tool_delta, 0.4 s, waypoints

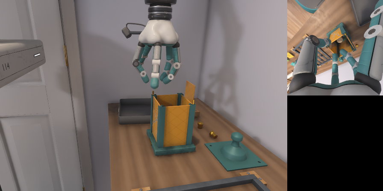R 40 125 494, 0 100 0, 98 0 18, 36, tips 0 -31 146, 113 -37 129, 13 18 146, -14 19 147, -113 -36 129. Base. Camera 342, 0 34 94, 100 -1 0

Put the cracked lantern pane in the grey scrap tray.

R499500525500501499490t500508500i500500500m498498501r503498500l500499500
